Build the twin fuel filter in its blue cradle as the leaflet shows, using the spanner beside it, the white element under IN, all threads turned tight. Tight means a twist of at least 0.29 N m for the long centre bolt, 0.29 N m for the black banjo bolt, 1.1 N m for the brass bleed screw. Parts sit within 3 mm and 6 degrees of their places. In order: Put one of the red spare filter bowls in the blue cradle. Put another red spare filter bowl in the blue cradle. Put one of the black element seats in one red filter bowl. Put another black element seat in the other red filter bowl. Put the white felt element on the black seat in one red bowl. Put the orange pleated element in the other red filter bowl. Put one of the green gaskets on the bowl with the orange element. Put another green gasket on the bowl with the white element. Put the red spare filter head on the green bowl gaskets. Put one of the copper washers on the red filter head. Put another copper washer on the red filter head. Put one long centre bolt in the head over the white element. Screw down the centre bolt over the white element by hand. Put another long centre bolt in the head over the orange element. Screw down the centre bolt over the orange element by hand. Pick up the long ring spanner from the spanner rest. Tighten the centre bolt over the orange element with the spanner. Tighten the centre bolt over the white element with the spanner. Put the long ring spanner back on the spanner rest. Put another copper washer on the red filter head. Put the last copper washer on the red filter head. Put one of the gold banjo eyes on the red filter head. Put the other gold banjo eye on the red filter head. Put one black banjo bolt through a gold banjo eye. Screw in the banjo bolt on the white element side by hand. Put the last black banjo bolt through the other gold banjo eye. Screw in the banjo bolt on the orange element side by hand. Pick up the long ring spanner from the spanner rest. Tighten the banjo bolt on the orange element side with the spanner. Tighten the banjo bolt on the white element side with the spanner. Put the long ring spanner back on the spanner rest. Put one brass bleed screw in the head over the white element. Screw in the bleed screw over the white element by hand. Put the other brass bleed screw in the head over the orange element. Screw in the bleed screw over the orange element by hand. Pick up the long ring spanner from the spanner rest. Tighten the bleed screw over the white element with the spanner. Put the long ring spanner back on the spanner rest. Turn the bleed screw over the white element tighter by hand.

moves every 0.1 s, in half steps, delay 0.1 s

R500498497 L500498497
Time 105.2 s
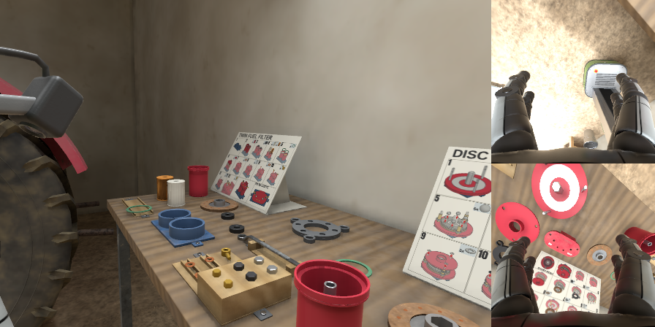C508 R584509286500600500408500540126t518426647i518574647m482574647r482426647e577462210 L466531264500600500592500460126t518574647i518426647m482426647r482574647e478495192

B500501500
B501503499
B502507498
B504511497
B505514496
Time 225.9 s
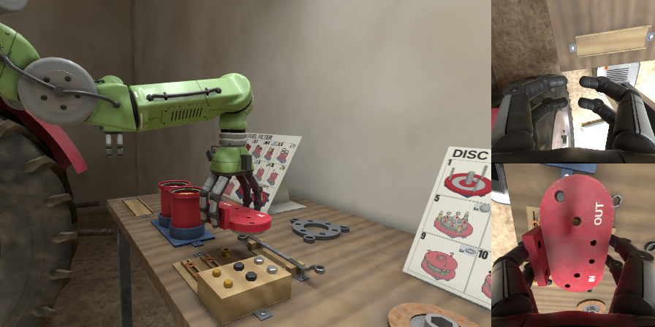C508 R491551402500600500573500568099t519442647i518557647m482558647r482442647e426492360 L375536519500600500541500409015t519515631i518484631m482485631r482516631e353484445

hold
hold
hold
hold
hold
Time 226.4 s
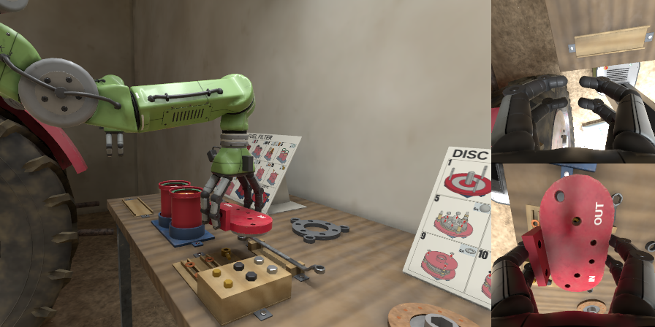C508 R491551401500600500573500568099t519442647i518557647m482558647r482442647e426492360 L376536518500600500541500409015t519515631i518484631m482485631r482516631e353484445

hold
hold
hold
R492452506500486500500
R484412515500468500500
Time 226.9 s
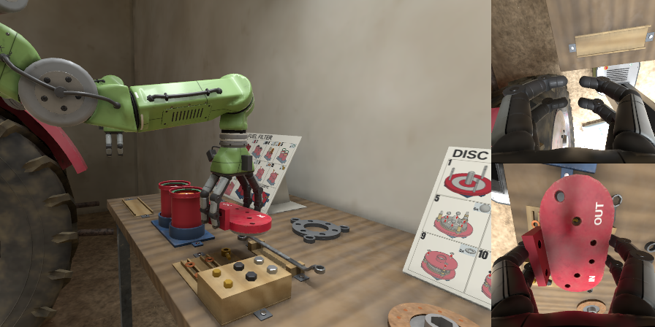C508 R490549402499600500570501571099t519442647i518557647m482558647r482442647e426492360 L376536518500600500541500409015t519515631i518484631m482485631r482516631e353484445

R476408528502448499500
R466436535500432500500
R463458540498424501500
R465470541500424500500
R466484538500424500500
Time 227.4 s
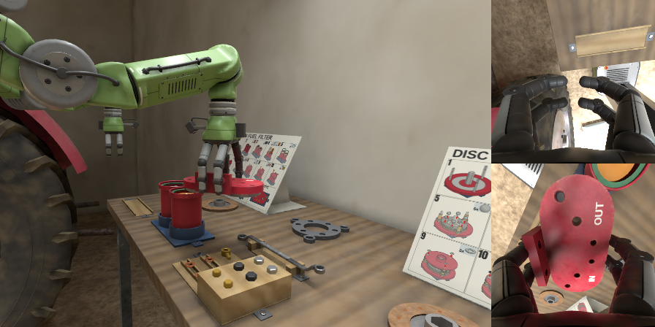C508 R483534411500600500518500598099t519442647i518557647m482558647r482442647e424485363 L375536518500600500541500409015t519515631i518484631m482485631r482516631e353484445

R466488538500424500500
R463492538501424502500
R464492539501424502500e494482515 Le501502502
R464496539500424500500e494484515
R464494539502424499500
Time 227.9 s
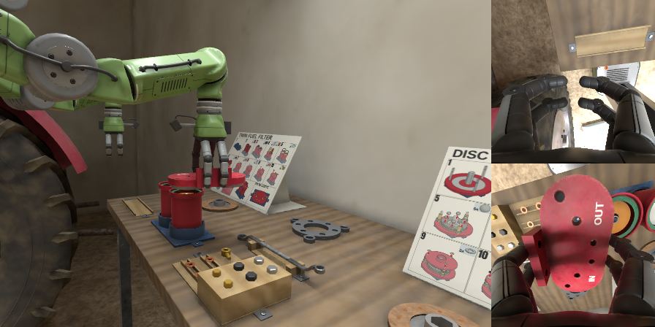C508 R473534423500600499444501583099t519442647i518557647m482558647r482442647e422482366 L375536518500600500541500409015t519515631i518484631m482485631r482516631e353484445

R463496538501424502500
R466496538501426502500
R466494538500426500500
R466494538502424499500
R466494538503424500500
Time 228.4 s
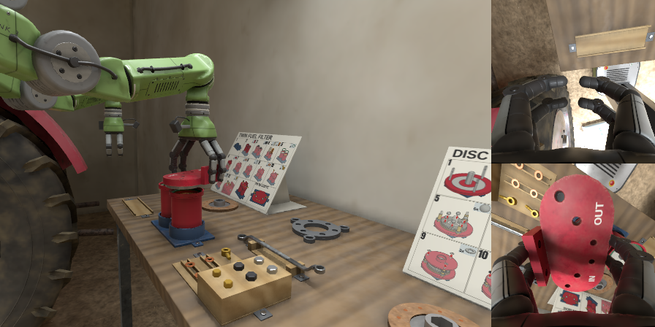C508 R465535433500600499406500534099t519442647i518557647m482558647r482442647e420479371 L375536518500600500541500409015t519515631i518484631m482485631r482516631e353484445

R465496536501424502500
R463494538500424500500
R464494539502424499500
R466494538503426500500
R468496534501430502500
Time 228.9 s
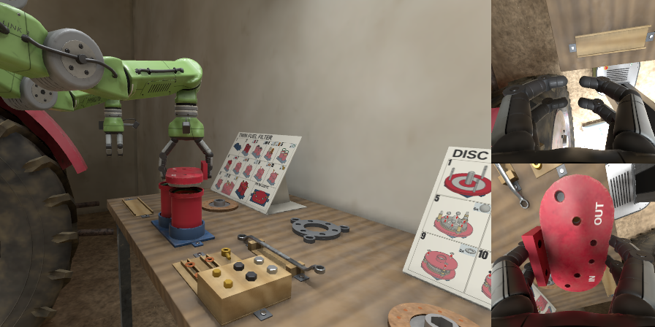C508 R456536444500600499406500465099t519442647i518557647m482558647r482442647e419477376 L375536518500600500541500409015t519515631i518484631m482485631r482516631e353484445

R480494520500456500500
R492492506502484499500
hold
R499492496
hold
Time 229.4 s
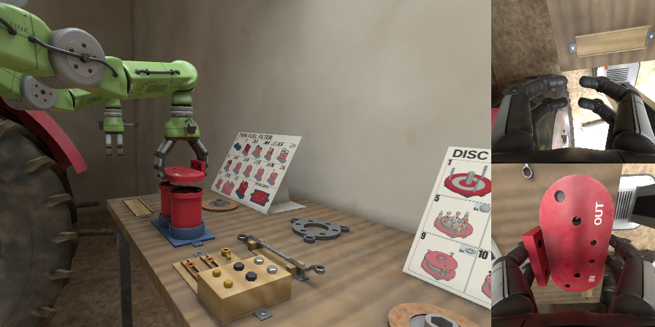C508 R454536447500600500415500447099t519442647i518557647m482558647r482442647e418476378 L375536518500600500541500409015t519515631i518484631m482485631r482516631e353484445

hold
R498492497
hold
hold
hold
R499510496
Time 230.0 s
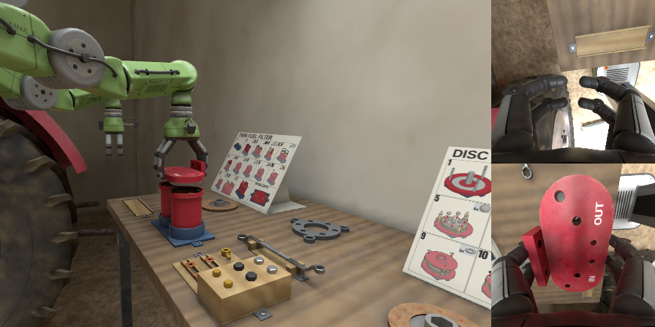C508 R454536447500600500415500447099t519442647i518557647m482558647r482442647e418476378 L375536519500600500541500409015t519515631i518484631m482485631r482516631e353484445

R499526496498498501500
R499528496
R499516498
R498506497
hold
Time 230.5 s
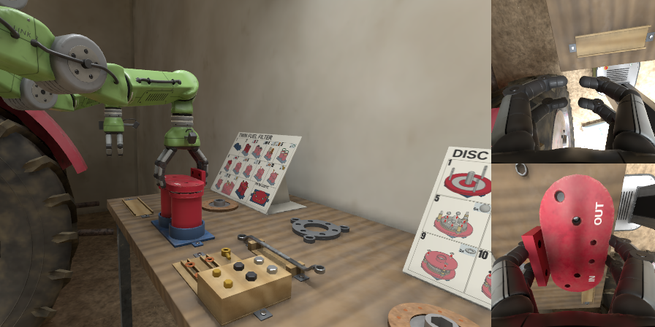C508 R454543447500600499415499447099t519442647i518557647m482558647r482442647e418479378 L375536519500600500541500409015t519515631i518484631m482485631r482516631e353484445

Ri500447492r500548494
hold
R498502497500500500500t500526500i500459497m500461497r500537498
Rt500509501i500486501m500487501r500513501
Rt500499500i500501500m500501500r500499500
Rt500499500i500501500m500501500r500499500
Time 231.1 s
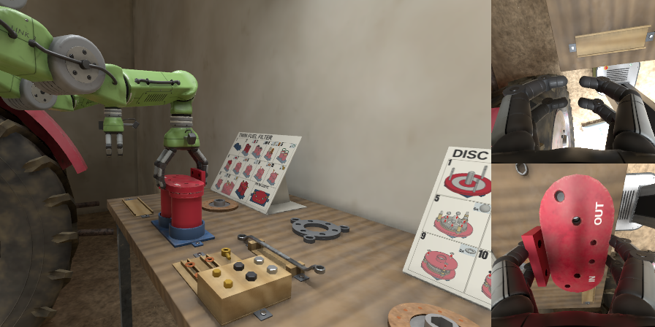C508 R454543447500600500415500447101t519441647i518558647m482558647r482441647e418479378 L375536518500600500541500409015t519515631i518484631m482485631r482516631e353484445

Rt500499500i500502500m500502500r500499500
R499500496t500498500i500502500m500502500r500498500
Rt500494500i500505500m500505500r500495500
Rt500490500i500509500m500509500r500489500
Rt500493500i500507500m500507500r500492500
Rr500497500
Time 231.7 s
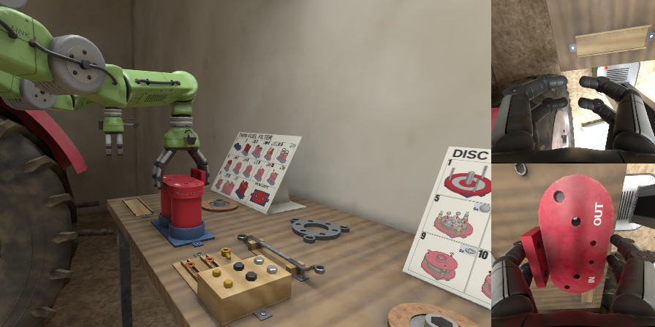C508 R454543447500600499415500447122t519430647i518568647m482568647r482430647e418479378 L375536518500600500541500409015t519515631i518484631m482485631r482516631e353484445

Rt499501500i500501500r500501500
hold
R499494498
R499474498
R500450497
R500432497
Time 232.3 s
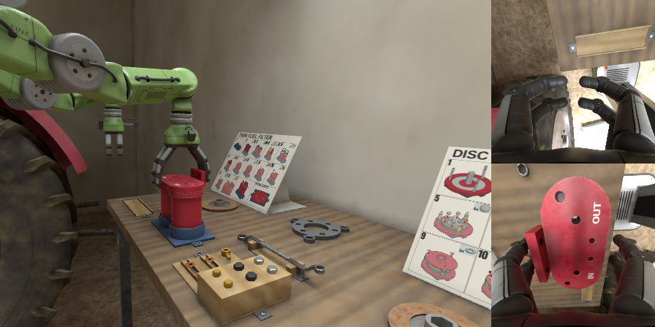C508 R454538447500600500415500447122t518431647i518569647m482569647r482431647e418477378 L375536518500600500541500409015t519515631i518484631m482485631r482516631e353484445

R500428497
R498450497
hold
hold
R502498499
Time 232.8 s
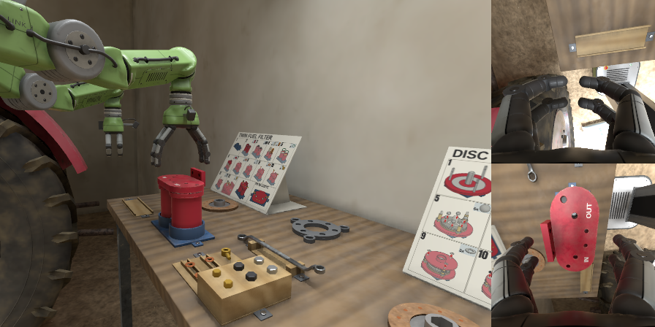C508 R454528447500600499415500447122t518431647i518569647m482569647r482431647e418473379 L375536518500600500541500409015t519515631i518484631m482485631r482516631e353484445

hold
hold
Rt500499500i500501500m500501500r500499500
Rt500497500i500502500m500503500r500497500
Rt500496500i500504500m500504500r500496500
Rt500496500i500504500m500504500r500496500
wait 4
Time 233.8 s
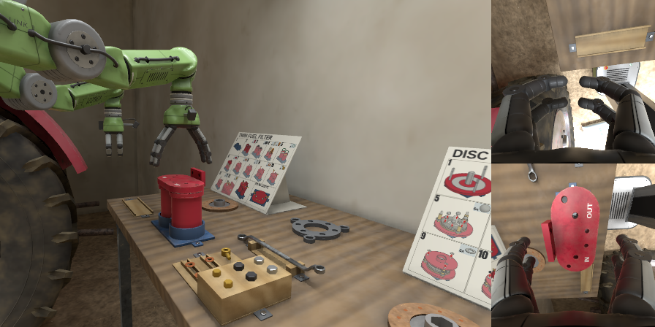C508 R454528447500600499415500447126t518426647i518574646m482574647r482426646e419473379 L375536518500600500541500409015t519515631i518484631m482485631r482516631e353484445

R502488483t500503500i500497500m500497500r500503500 L528484521500502500500
R506480471t500505502i500492503m500492503r500508503 L558468544500504500500
R508484464t500502500i500498500m500498500r500502500e496488475 L573460555500506500500e522482543
R510494463t500504500i500496500m500497500r500504500e496498475 L572462553502506499500
R508500464 L572462553500506500500
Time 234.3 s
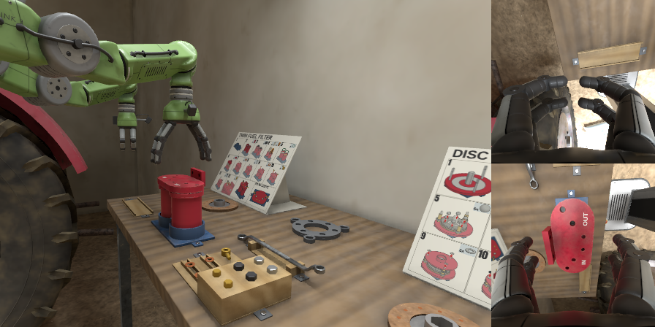C508 R455525441500600500415500447123t518430647i518569647m482569648r482431647e417472374 L389530529500600500537500407015t519515631i518484631m482485631r482516631e360479458

R508502464i500497499m500498499r500503499 L572460553500506500500
R507502462t500503499i500497499m500497499r500503499e497510480 L572460553502506499500
R507502462t500503499i500496499m500497499r500504499 L567462550502506499500
R507504462t500503500i500495500m500496500r500504500 L541474532
R508502464t500503500i500495500m500496500r500505500
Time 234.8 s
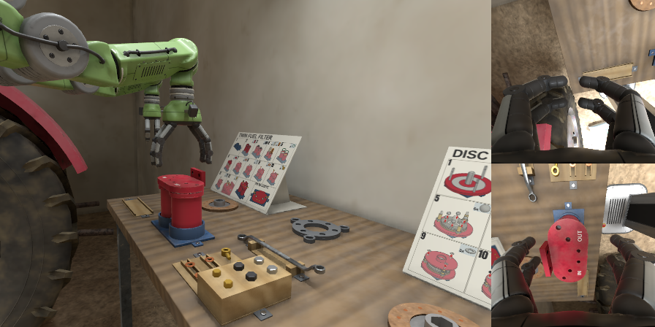C508 R458526432500600500415500447112t518435646i518563646m482565647r482437646e416474367 L406521542499600499533499406015t519515631i518484631m482485631r482516631e371469474

R507506462t500503500i500495500m500495500r500505500
R507504462t500503500i500495500r500505500
R507506462t500503500i500496500m500496500r500504500 L499498496
R508506464500498500500t500503500i500495500m500496500r500505500
R509506466t500504500m500495500
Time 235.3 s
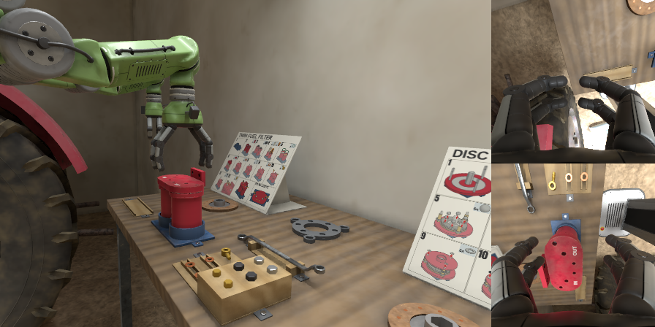C508 R460527423500600500416500446100t518440647i518557646m482559647r482443646e414475361 L406521542500600499533500406015t519515631i518484631m482485631r482516631e371469474

R509506466t500506500i500494500m500495500r500505500
R508506464t500504500m500495500r500504500
R507506462t500506500i500494500m500495500r500506500
R507506462t500503500m500495500
R508508464t500505500i500495500m500495500r500506500
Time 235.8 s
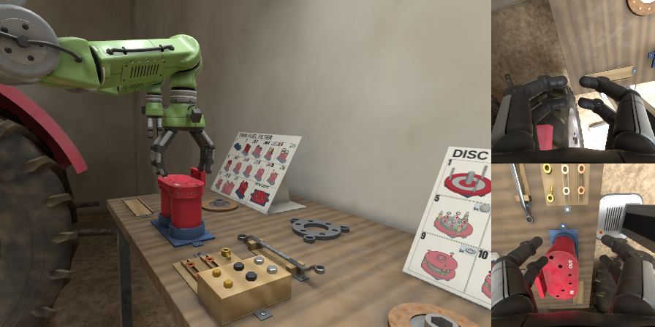C508 R462529414500600500416500446085t518448647i518549646m482551647r482450646e411476356 L406521542500600499533500406015t519515631i518484631m482485631r482516631e371469474

R508508467t500503500m500495500
R508510467t500505500i500495499m500495500r500505499
R506512468m500495499
R506514468t500506500i500495496m500495498r500505496
R506514471t500503500m500495495
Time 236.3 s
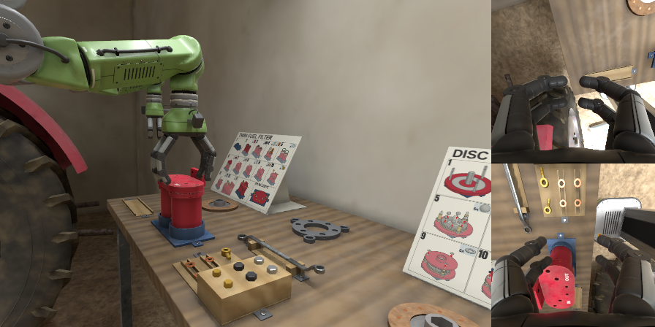C508 R464532406500600500416500446073t518453647i518543645m482544646r482457645e409477352 L406521542500600499533500406015t519515631i518484631m482485631r482516631e371469474

R506516471t500505497i500495494m500495494r500505494 L498498497
R506518471t500504495m500496494
R504522472t500505493i500495493m500496493r500504493
R505524476t500505493m500497495
R505526476t500504494i500496493m500495493r500504493
